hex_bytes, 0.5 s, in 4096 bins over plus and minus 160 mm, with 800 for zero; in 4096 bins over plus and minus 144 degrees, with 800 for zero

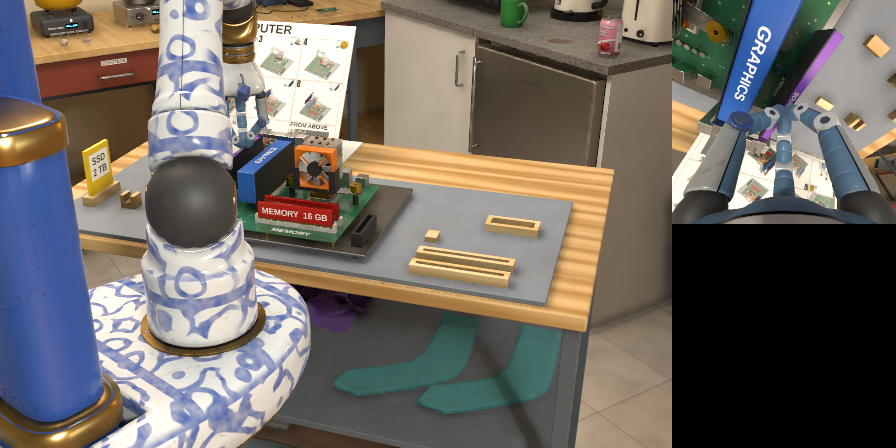R -177 521 1472, 1 100 0, -94 1 34, 0, tips 0 -5 146, 5 3 146, -5 3 145. Base. Camera 638, -1 43 90, 100 2 0

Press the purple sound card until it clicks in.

8027FE87D8008008009138008737577977BB70886F7BE70A800800800
